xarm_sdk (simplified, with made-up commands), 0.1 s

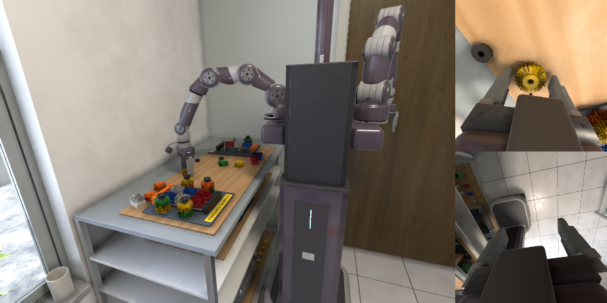R 305 -276 192, 0 0 -100, 0 -100 0, 94. L -78 612 32, 0 -1 -100, -57 -82 1, 70. Base. Camera -1042 -30 494, 87 37 -31, 38 -92 -5
right.set_servo_cartesian([305.4, -276.0, 191.6, 180.0, 0.0, 0.0])
right.set_gripper_position(850)
left.set_servo_cartesian([-78.5, 612.5, 31.6, 179.6, -0.4, -34.9])
left.set_gripper_position(631)
base.move(0.0, 0.0, 0.0)

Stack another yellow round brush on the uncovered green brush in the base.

right.set_servo_cartesian([305.4, -276.3, 191.5, 180.0, 0.1, 0.0])
left.set_servo_cartesian([-78.6, 612.3, 27.5, 179.7, -0.2, -34.9])
base.move(0.2, -0.1, 0.0)
